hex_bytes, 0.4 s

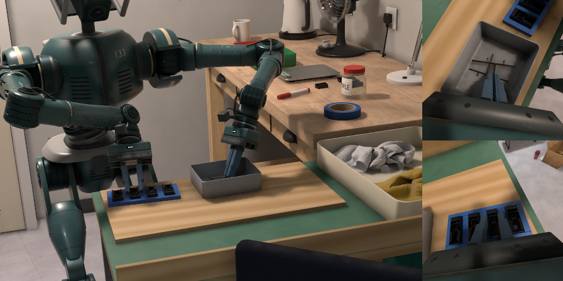R -231 701 1663, 13 69 -71, -98 0 -18, 24. L 16 695 1728, -33 86 -38, -52 17 84, 3. Base. Camera 1539, -2 33 94, 100 5 0

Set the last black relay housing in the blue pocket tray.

7FA7FD80680280A802A4A800800800800800800CF8800800800
